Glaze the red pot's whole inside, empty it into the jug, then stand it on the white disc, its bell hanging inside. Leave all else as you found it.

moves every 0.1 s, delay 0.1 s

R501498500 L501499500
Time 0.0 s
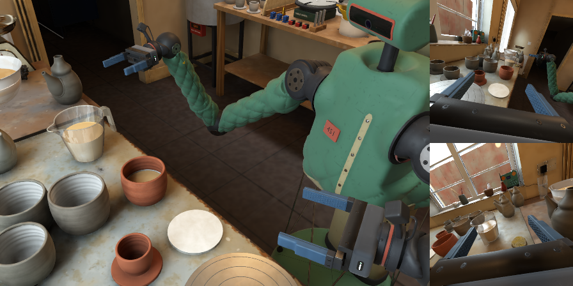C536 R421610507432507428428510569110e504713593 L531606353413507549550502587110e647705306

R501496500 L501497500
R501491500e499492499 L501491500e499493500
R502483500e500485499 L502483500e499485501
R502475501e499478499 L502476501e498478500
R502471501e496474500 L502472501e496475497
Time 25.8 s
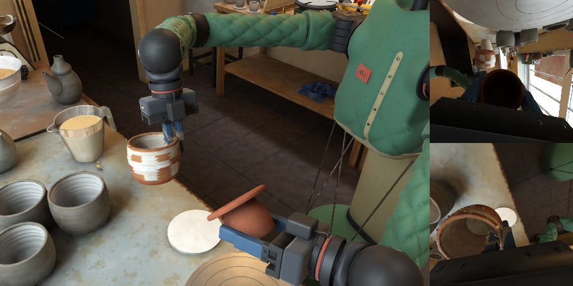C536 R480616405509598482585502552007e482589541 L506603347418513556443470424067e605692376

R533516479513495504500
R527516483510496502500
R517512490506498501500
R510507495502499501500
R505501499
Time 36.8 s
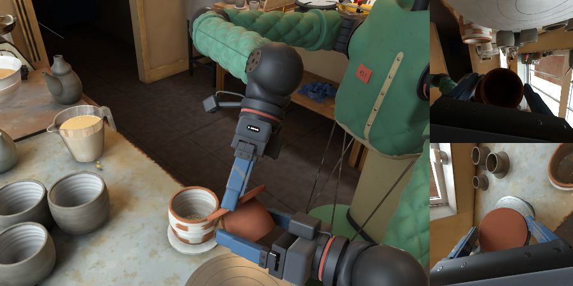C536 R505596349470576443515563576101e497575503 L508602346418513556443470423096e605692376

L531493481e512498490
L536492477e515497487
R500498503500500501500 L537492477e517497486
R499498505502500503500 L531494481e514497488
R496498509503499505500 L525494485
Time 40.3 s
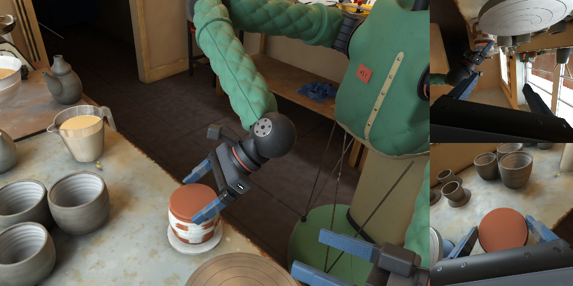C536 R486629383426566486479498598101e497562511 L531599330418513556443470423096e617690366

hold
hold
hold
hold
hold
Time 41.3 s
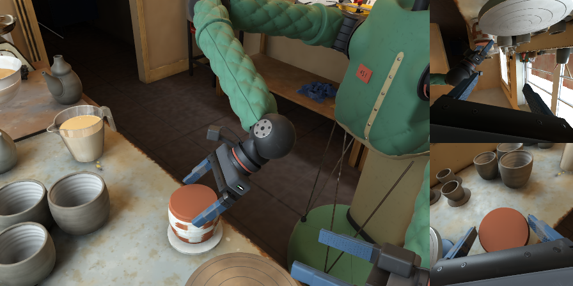C536 R486629383427567486479499598110e496563511 L531599330418513556443470423096e617690366

R509473503
R516465504
R526459506
R533458508
R534461508e511479494
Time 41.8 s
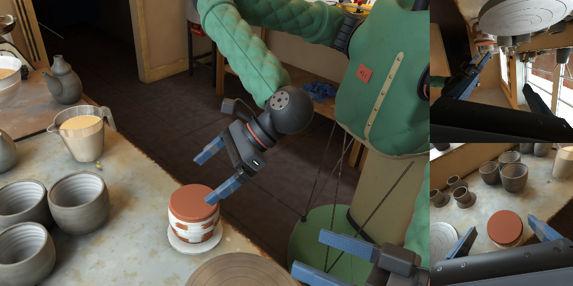C536 R494613385427566485479499598110e498555512 L531599330418513556443470423096e617690366

R530469508e510483493
R522478506e507491493
R513487504
R506494503
R502497502
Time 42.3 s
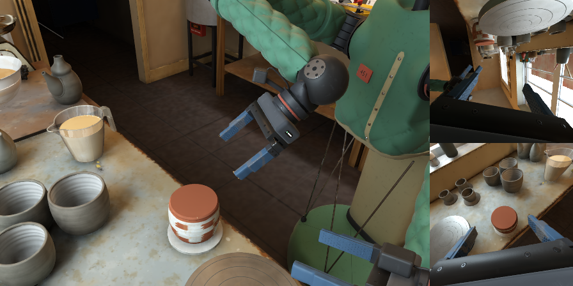C536 R506601387427566485479499598110e502546512 L531599330418513556443470423096e617690366

hold
hold
hold
hold
hold
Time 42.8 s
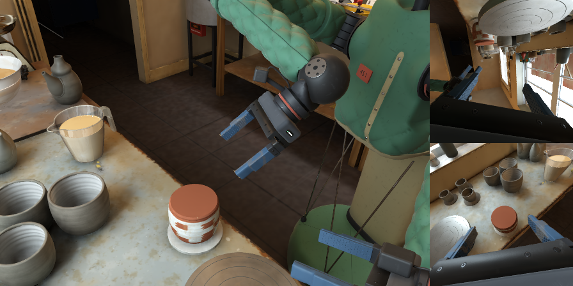C536 R506601387427567486479499598110e502545512 L531599330418513556443470423096e617689366

hold
hold
hold
hold
hold
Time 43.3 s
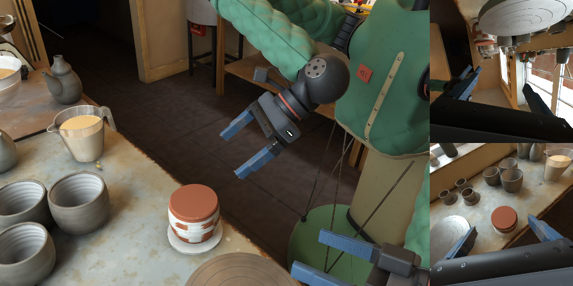C536 R506601387427567486479499598110e502545512 L531599330418513556443470423096e617689366

hold
hold
hold
hold
hold
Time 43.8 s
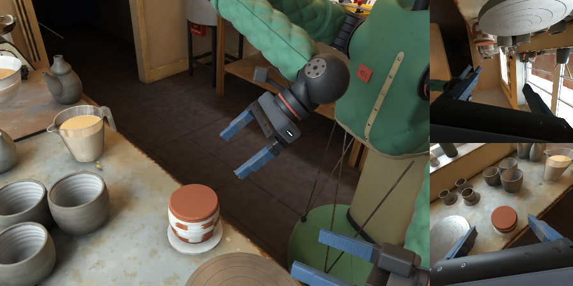C536 R506601387427567486479499598110e502546512 L531599330418513556443470423096e617689366

hold
hold
hold
hold
hold
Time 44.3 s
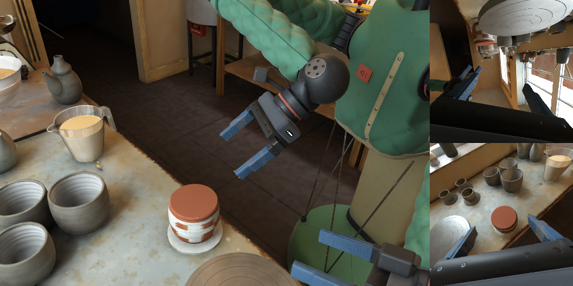C536 R506601387427567486479499598110e502546512 L531599330418513556443470423096e617689366

done
